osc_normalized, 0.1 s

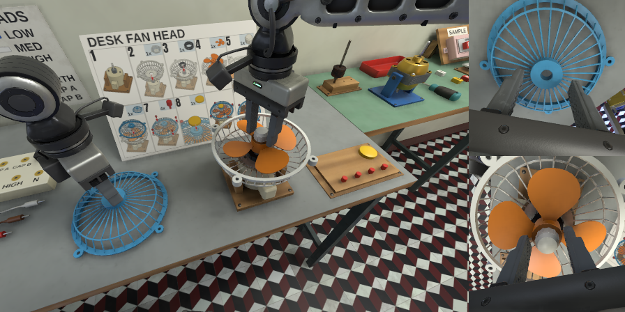R 420 -36 158, 0 0 -100, 72 70 0, 42. L 331 259 82, 0 0 -100, -63 -78 0, 57. Base. Head 2 47. Camera 120 3 413, 68 3 -73, 4 -100 0

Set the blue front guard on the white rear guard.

[0.000, -0.001, 0.024, 0.000, 0.000, 0.000, 0.24, 0.000, 0.002, -0.026, 0.000, 0.000, 0.000, -0.03, 0.000, 0.000, 0.000, 0.000, 0.000]
